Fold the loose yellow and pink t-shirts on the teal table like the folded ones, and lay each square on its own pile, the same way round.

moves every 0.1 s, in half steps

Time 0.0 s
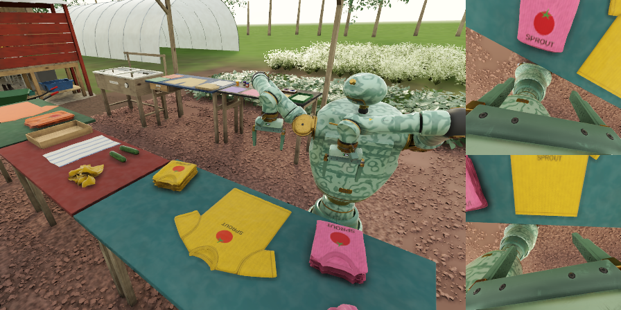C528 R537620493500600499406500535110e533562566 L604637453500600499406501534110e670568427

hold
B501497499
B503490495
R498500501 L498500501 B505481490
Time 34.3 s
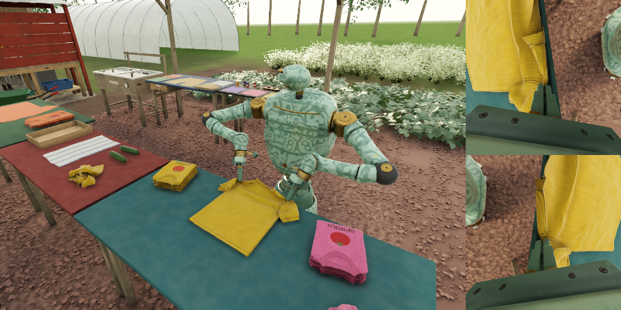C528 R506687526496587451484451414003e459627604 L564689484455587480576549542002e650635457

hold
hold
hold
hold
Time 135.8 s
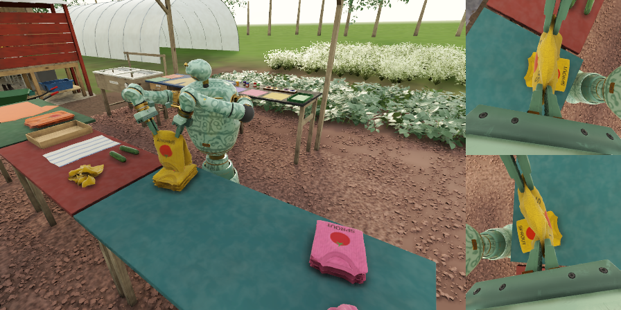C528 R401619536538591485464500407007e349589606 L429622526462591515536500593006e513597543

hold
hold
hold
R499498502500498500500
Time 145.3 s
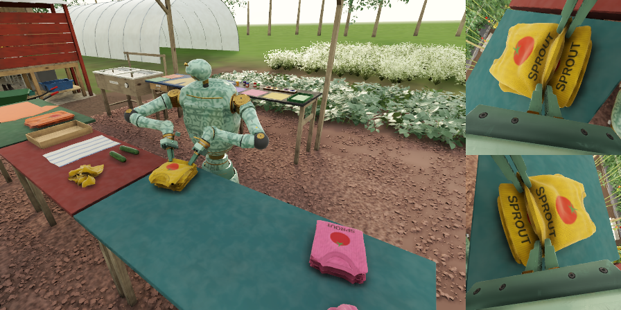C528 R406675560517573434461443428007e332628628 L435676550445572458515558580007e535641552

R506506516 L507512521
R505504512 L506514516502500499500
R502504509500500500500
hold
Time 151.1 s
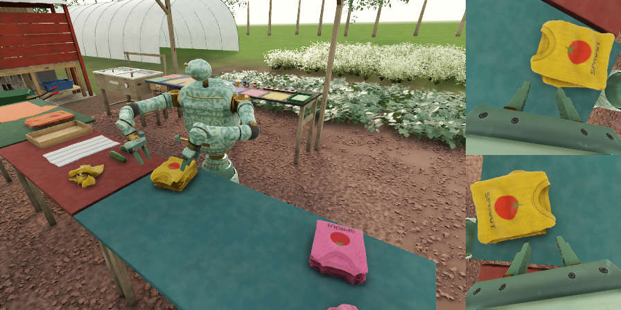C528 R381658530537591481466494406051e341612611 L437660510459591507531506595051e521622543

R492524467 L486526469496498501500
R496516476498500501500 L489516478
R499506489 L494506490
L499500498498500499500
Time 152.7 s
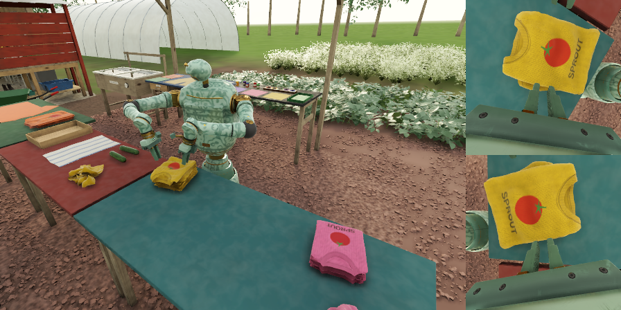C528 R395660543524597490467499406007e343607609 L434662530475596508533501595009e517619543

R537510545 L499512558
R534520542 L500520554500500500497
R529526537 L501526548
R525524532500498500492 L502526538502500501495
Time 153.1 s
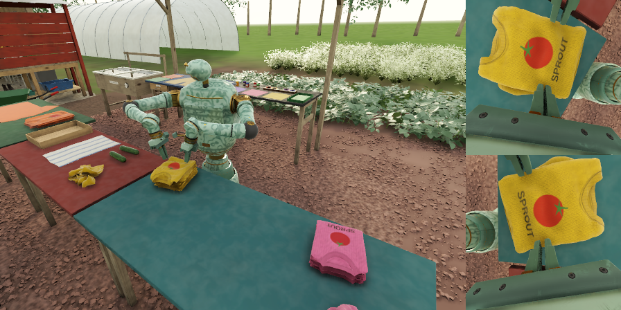C528 R402665552524597491467500406000e341609611 L434666541475597508532501595000e519621543

R517518521 L501520527
R510514515 L499514518
R506508510 L499506510
hold
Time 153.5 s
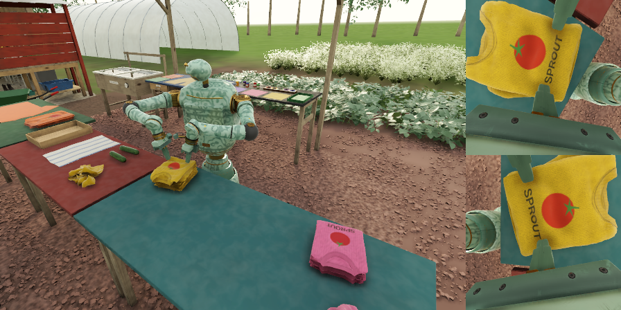C528 R404667554524597491467499405000e340610611 L434669544475596508532500595000e519623543

hold
hold
R500500500 L500502500
R500504500 L500506500
R500508500 L501508502
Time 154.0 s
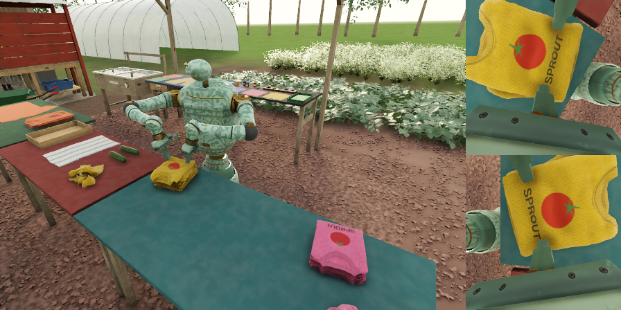C528 R404668554524597491467500405000e341611611 L434670544475596508532500595000e519623544

R502510501 L501508502
R501510502 L500510500
R499508502 L500510500
R499508502 L500508500
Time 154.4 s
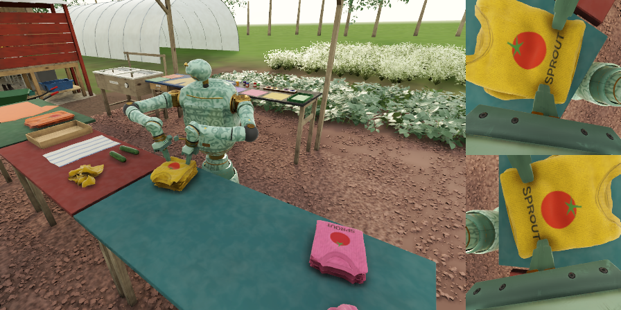C528 R404670554524597491467500405000e341612611 L434672544475596509533500595000e519625544

R499510502 L500508500
R499510502 L499510502
R500508500 L501510502
R502508501 L502508501
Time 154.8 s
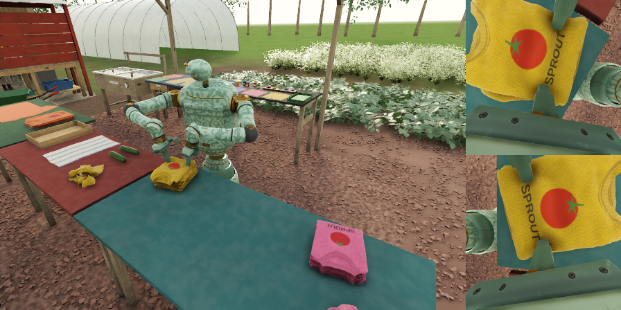C528 R404673554524597491467500406000e341613611 L434674544475596509533500595000e519626544

R502508501 L500508500498500499500
R499508502 L500508500
R499510502 L499510502
R501510502501500498500 L502510501
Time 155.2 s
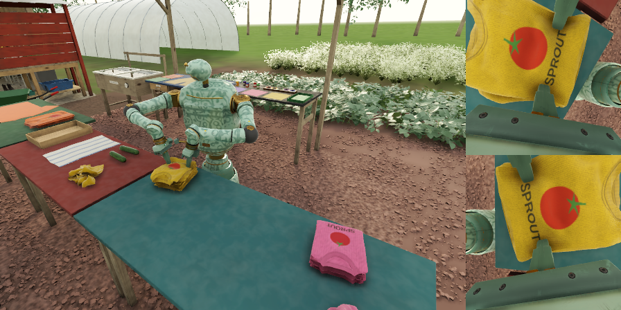C528 R404675554524597491467500405000e341615611 L434676544475597508533501595000e519627544

R502510501 L502510501
R500498500500500500500 L499498502
hold
L500498500
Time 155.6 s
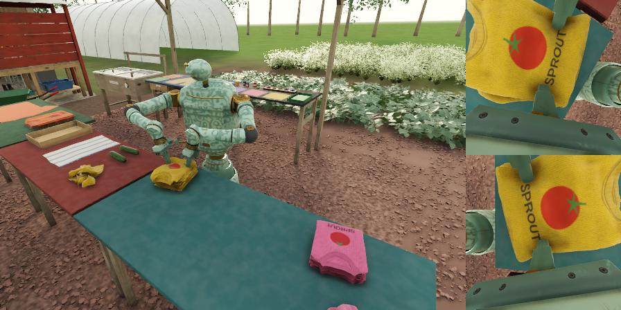C528 R404675554525597491467500405000e341615611 L434677544475597508533501595000e519627544

hold
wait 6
L500502500
R499502502
hold
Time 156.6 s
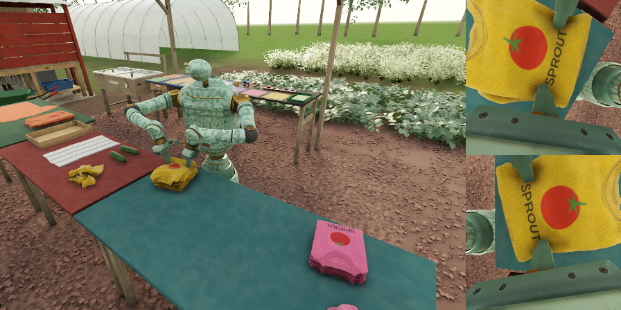C528 R404675554524597491467500405000e341615611 L434677544475597508533501595000e519627544

hold
hold
R501500502 L501500502
L501500504
R503500505 L502500507
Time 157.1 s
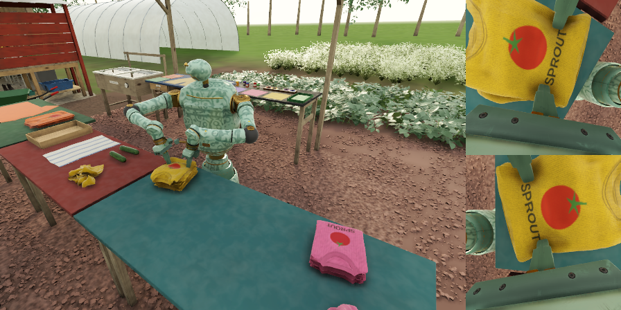C528 R404675555524597491467500405000e341615611 L434677544475597508533501595000e519627544

R504500509 L504500509
R503500511 L503502511
R505500514 L505500514
R507500514 L505500514
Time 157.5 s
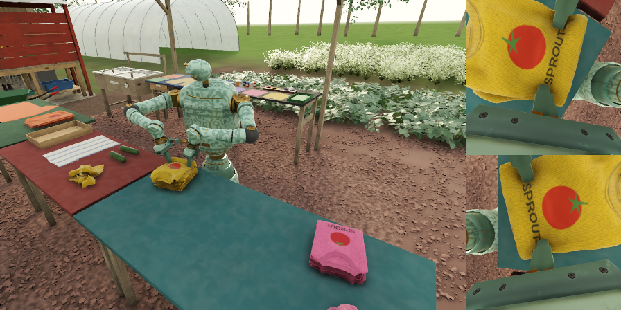C528 R405675557524597491467500405000e340615612 L435677547475597508533501595000e520628545

R507500514 L505500514
R505500514 L506500516
R505500514 L507500514
R505500512 L505500512
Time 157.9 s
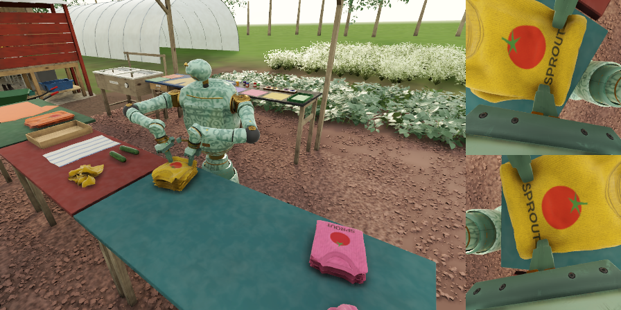C528 R406675560524597491467500405000e339615613 L436677549475597508533501595000e521628545

R505500512 L504500509
L502500509501500498500
R501500504
L501500504
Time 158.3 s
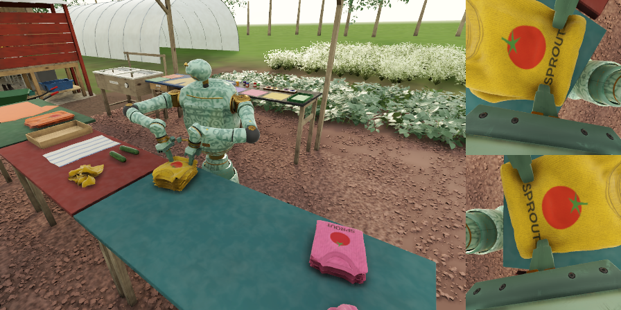C528 R406675561524597491467500405000e339615613 L436677551476597508533501595000e521627545

R501500502
hold
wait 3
R501490502 L499490502
R499476502 L499476502
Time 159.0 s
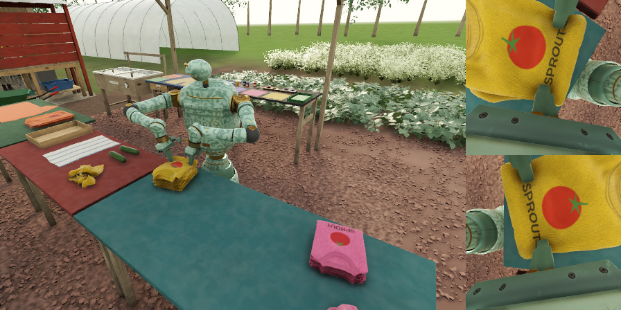C528 R406674561524597491467500405000e339614613 L436676551476597508533500595000e521627544

R500458500 L501460502
R500446500500502500510 L502446501500500500510
R498436499500500500507 L503434497500500500507
R493428496501500502509 L504428495501500498513
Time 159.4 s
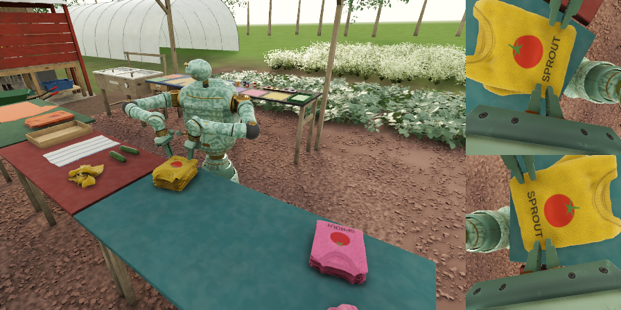C528 R406663561524597491467500406006e338608614 L436665550476597508533501595009e521620543

R488426492501500504500 L505426489499500496500
R482428489503500505517 L508428479497502495516
R475430485504500507500 L509430474498502493500
R470434481504500509522 L511434468498500491521
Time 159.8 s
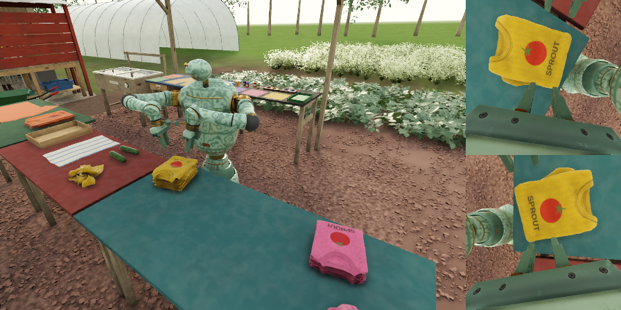C528 R402648559521598493467500406031e340597614 L438650546479598507533500594032e520608542

R466438478503500511500 L514436462497500489500
R463440477503500511518 L515440459497500489518
R463446477503500511500 L515446461496500491500
R466456480504500509509 L514456464496500491509
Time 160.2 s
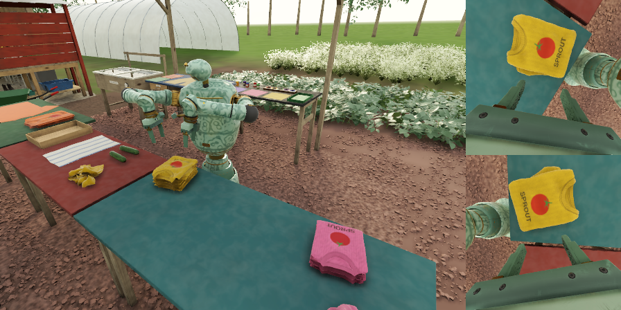C528 R394635554513599496467500406072e343589613 L441637537487599505533500594071e518597543

R473468484502500509500 L512468472496500491500
R482478491502500507500 L507478481
R491488495 L503488490499500498500
hold
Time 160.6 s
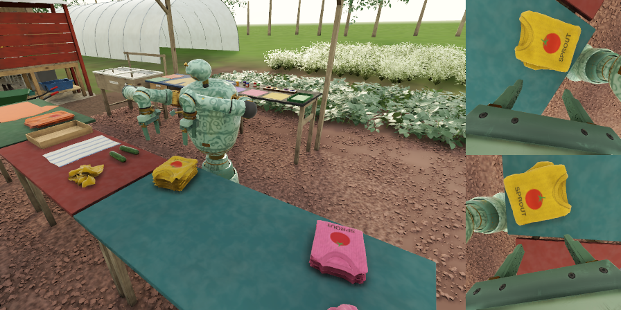C528 R390630551508600497467500406081e345585612 L442632533491600504533500594080e517593544

hold
hold
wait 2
B501502500
B502506499
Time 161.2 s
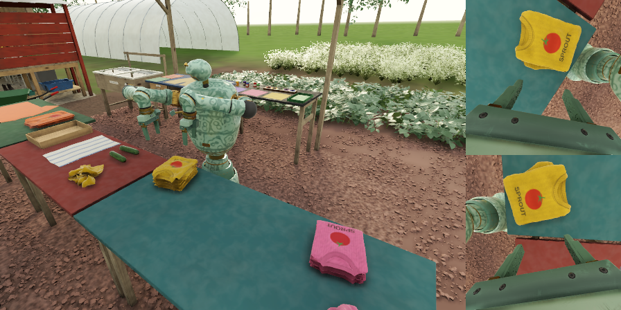C528 R390630551508600497467500406081e345585612 L442632532492600503533500594080e517592544

B503511498
B504516498
B505520497
B506524496
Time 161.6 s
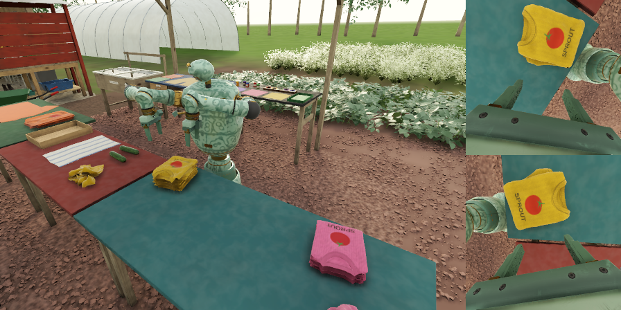C528 R395630548508600497466500406081e350585609 L447632529492600503534500594080e521592540

B507529496
B508533495
B510537495
B511541494
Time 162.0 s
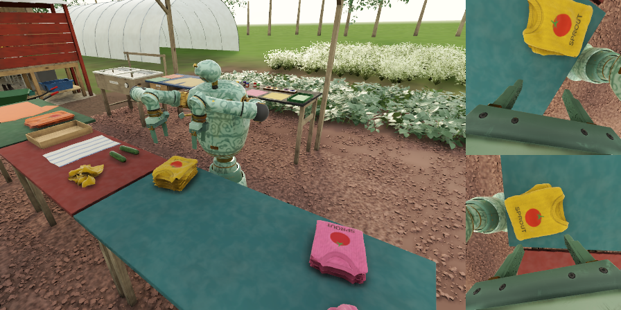C528 R405630540508600497465500406081e361585602 L457632521492600503535500594080e531592530

B512545493
B512548493
B513551493
B514554492
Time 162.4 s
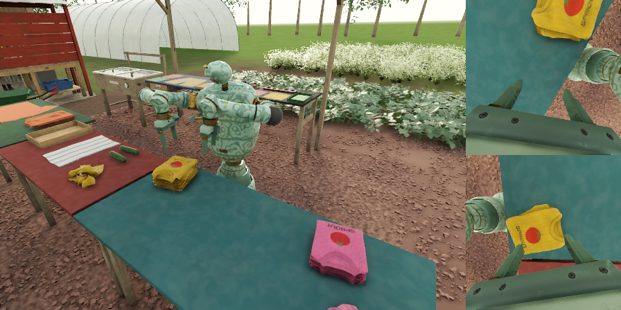C528 R420630529508600497463500407081e378585592 L472632508492600504537500593080e546592517

B516558492
L502500501 B516560491
B517563491
B517565491
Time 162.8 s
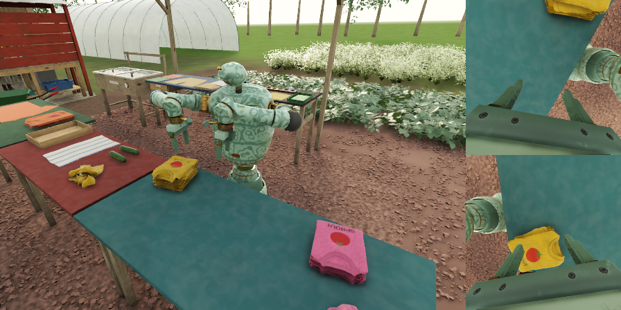C528 R438630514508600497461500408081e398585578 L489632492492600504539500592080e564593498

B517567490
B518568490
B519570490
B519571490
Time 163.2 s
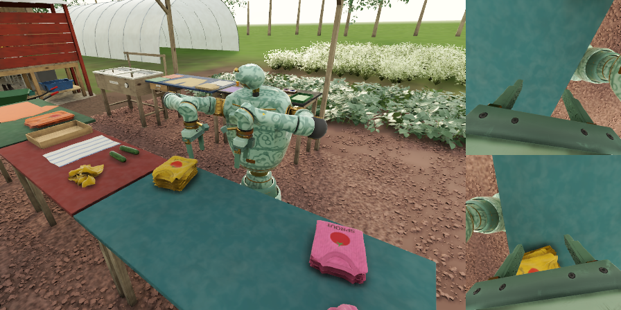C528 R459630497508600496458500409081e420585562 L509632474492600504542500591080e584592477

B519572489
B519572489
B519572490
B519572490
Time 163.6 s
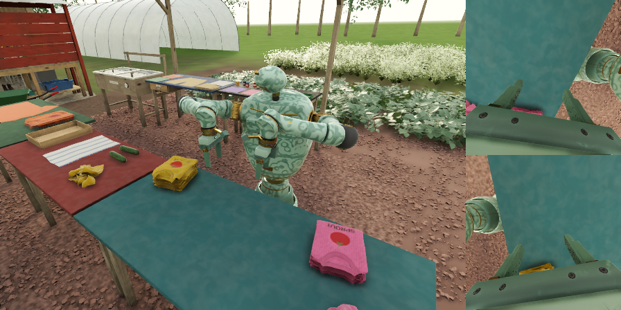C528 R480630478508600496455500411081e443585544 L530632453492600504545500589080e604592455

B520572489
B519572489
B519571490
B518570490
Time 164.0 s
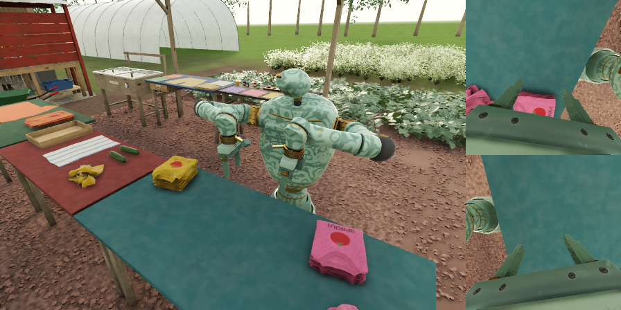C528 R500630459508600496452500412081e466585526 L549632432492600505548500588080e624593431

B518568490
B518566490
B517564491
B516562491
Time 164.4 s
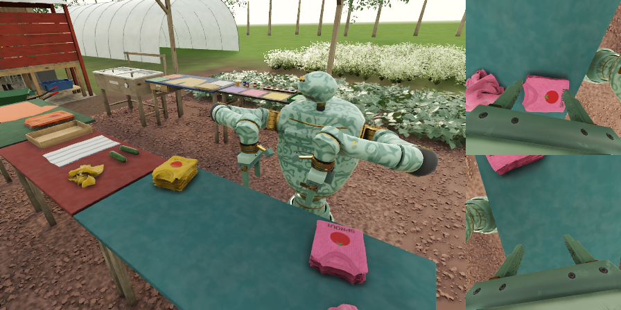C528 R518630440508600496450500414081e486585508 L567632412492600505551500586080e641592409

B516560491
B515557492
B514554492
B513551493
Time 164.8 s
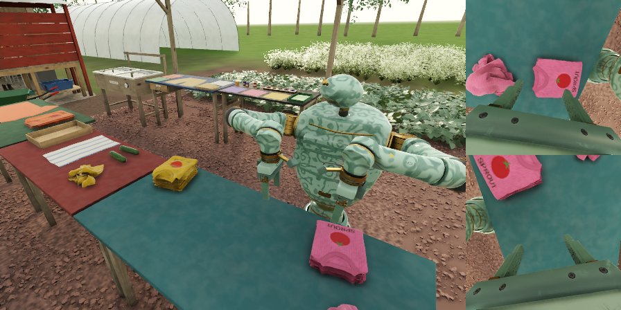C528 R534630423508600496447500415081e503585493 L581632394492600505553500585080e656593389

B513548493
B512544494
B510540494
B509536495
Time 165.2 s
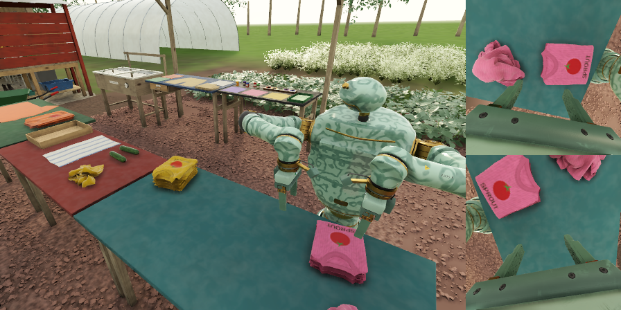C528 R546630410507600496446500416081e516585480 L592632380492600505554500584080e667593374

B508532495
B507528496
B506523497
B505519497
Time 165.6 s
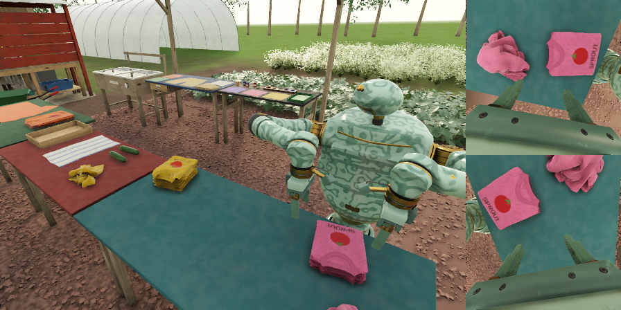C528 R553630402507600495445500417081e525585472 L600632371492600505555500583080e674593364

B504515498
B503510499
B502505499
hold
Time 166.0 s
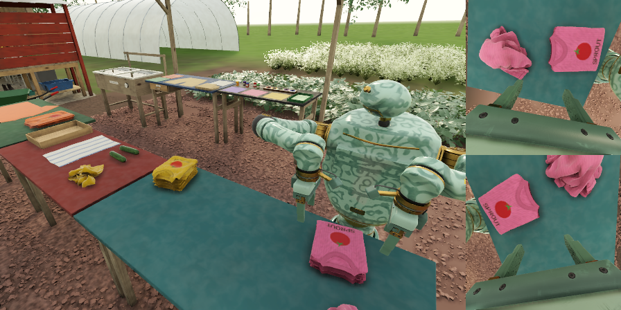C528 R556630398507600495444500417081e528585469 L602632367492600505556500583080e676593360

hold
hold
hold
hold
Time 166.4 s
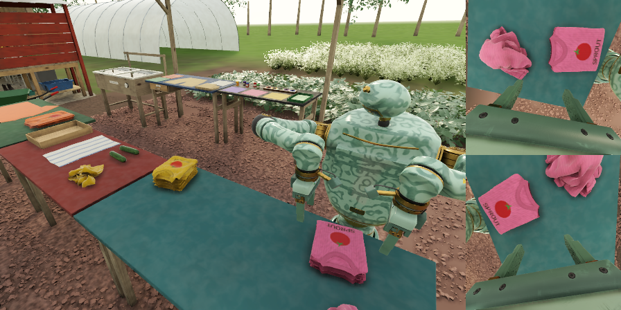C528 R556630398507600495444500417081e528585469 L602632367493600505556500583080e676592360

hold
R498504491499504502500 L498500493500496500500
R498508479498508501500 L496504482498492499500
R497516464498512501500 L494508469496488501500
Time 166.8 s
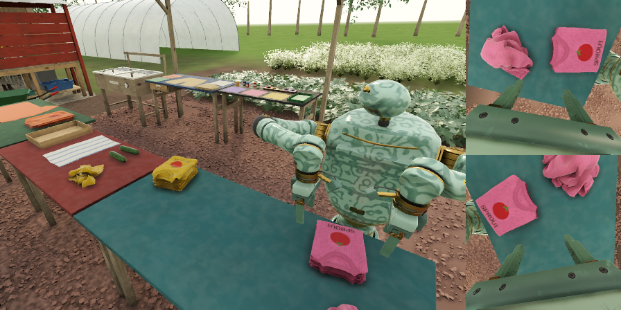C528 R555631396507600494442499419081e528586467 L601632366493600505553500585080e676593360

R494520453497516503500 L490508460496482501500
R493524442495520505500 L486510451496478501500
R493528436493524504500 L486510444495476503500
R491532433493524504500 L485512442495476503500
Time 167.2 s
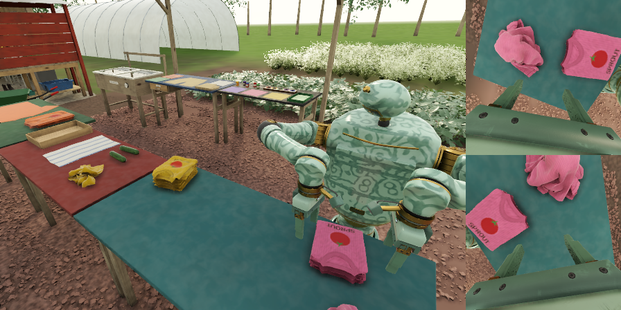C528 R554636384504600491431496428081e533589459 L599634355492600500540503592080e674594360

R490530431493524504500 L485512442495476503500
R490530431493524504500 L485512442493474502500
R491528433491524504500 L487512442493474504500
R492526440491522504500 L487510449495478505500
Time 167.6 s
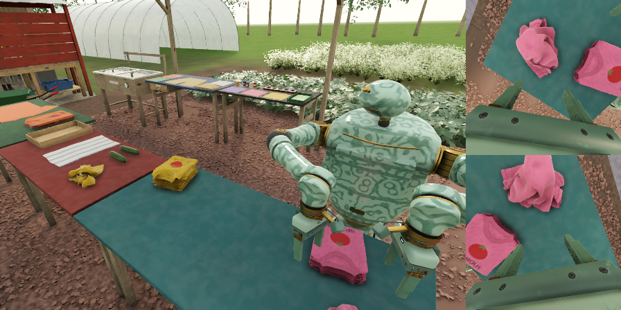C528 R551643369499599486419491442081e541593448 L595638342490599495522507597080e670596360

R494522447493518504500 L489508456495482503500
R495516459493514502500 L492506467497486503500
R497510474496510501500 L494504478497490503500
R499504487498506501500 L497500489498494501500
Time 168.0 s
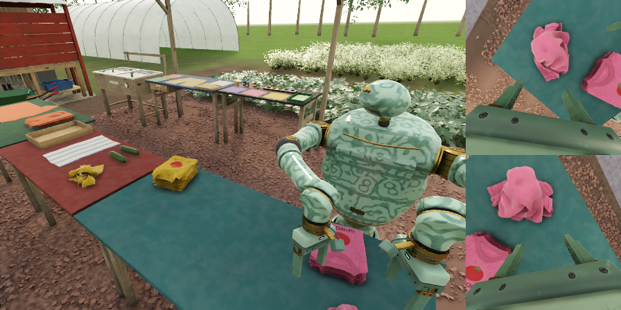C528 R550647360496598483413488452081e548597442 L594639334489599491511510599080e667597361

hold
R500498500
hold
hold
L502500499499496502497
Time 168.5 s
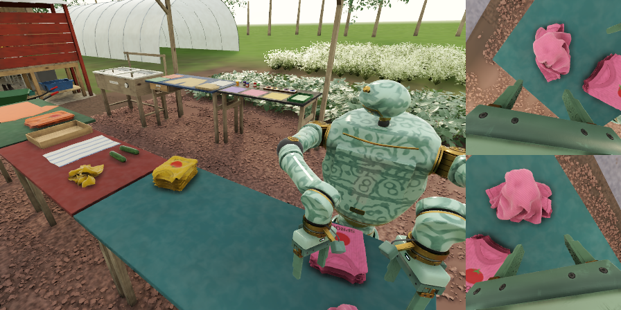C528 R550647359495598482413487452081e548597441 L593639334489599491510510599080e667597361

L503502497501492504493
L504504493501486504500
L505506489500480506495
L506508487502476509500
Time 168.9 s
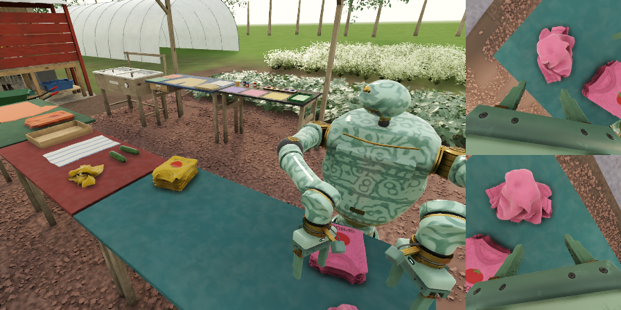C528 R550647359495598482413487452081e548597441 L594641332487599490499510599068e669598360

L506512485503476511494
L506514485503474511500
L504516486503474511494
L504518485503474511500
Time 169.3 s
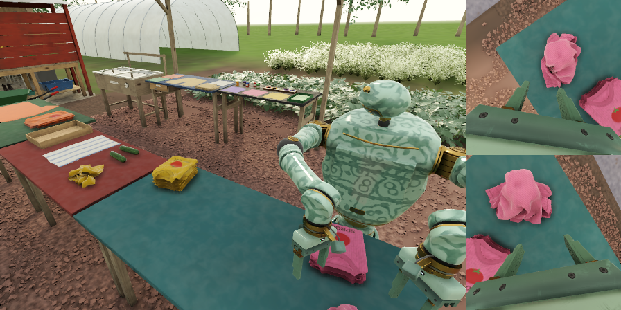C528 R550647359495598482413487452081e548597441 L595644329481597489479507598056e673601359

L504522486503472511494
L502526486503472511500
L502530486505474512494
L500536485505476512500
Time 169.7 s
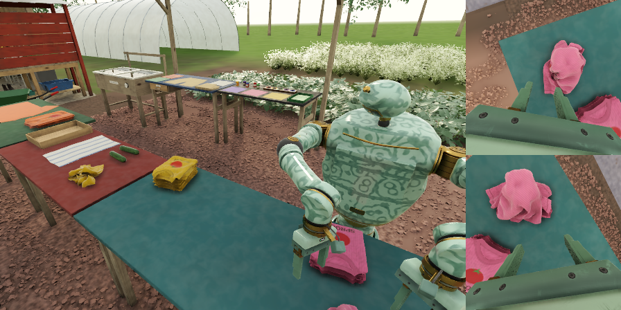C528 R550647359495598482413487452081e548597441 L596650325475596487459502591044e677604358

L498544485506476510496
L495550486504478509500
L493556488502484507500
L492560490501492504500
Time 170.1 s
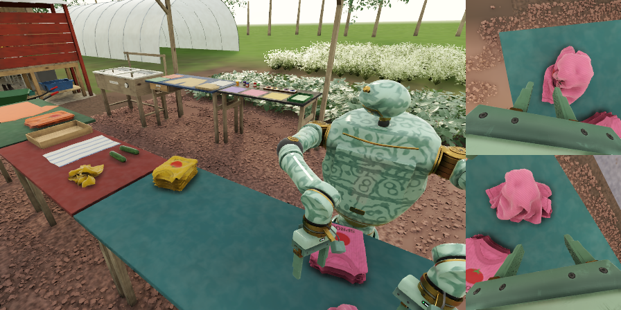C528 R550647359495598482413487453081e548597441 L595661322471595485445496584040e678611357

L489560493
L486558496
L485556500500500500500
L486552505
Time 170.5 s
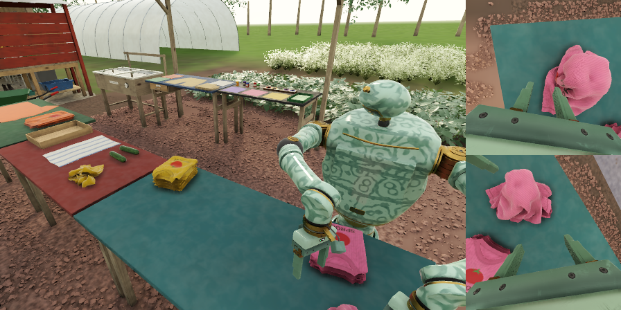C528 R550647359495598482413487453081e548597441 L592674321471594485445496583040e674618359

L488544505
L489532503
L493522504
L497510503
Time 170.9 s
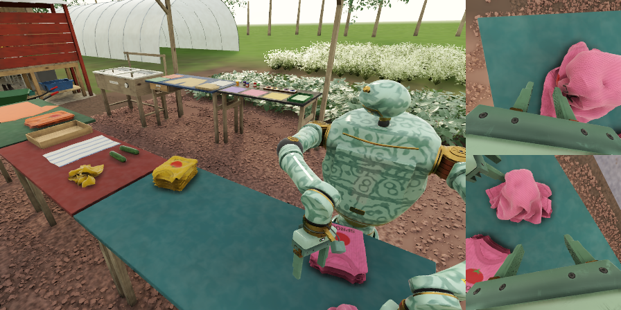C528 R550647359495598482413487452081e548597441 L590682322471594486445496583040e671622360

hold
hold
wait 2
L499502502
L499506502
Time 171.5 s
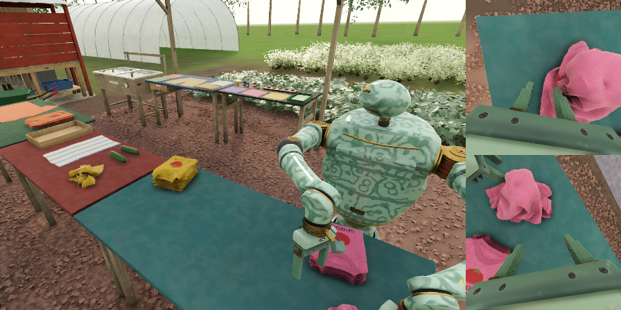C528 R550647359495598482413487452081e548597441 L589683322470594485445496583040e671622360

L499508502
L501510502
L501510504
L501510504
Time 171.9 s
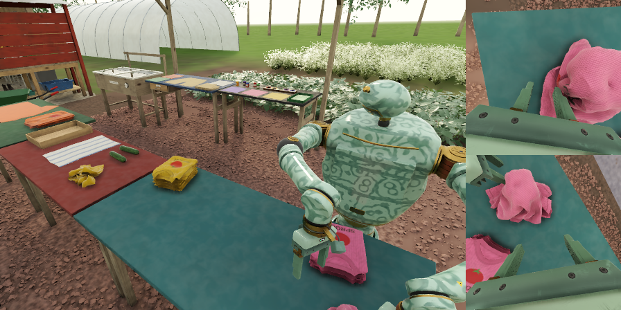C528 R550647359495598482413487452081e548597441 L589685323471594485445496583040e671624360

L499508504
L499508504500498500500
L501510502
L501510502
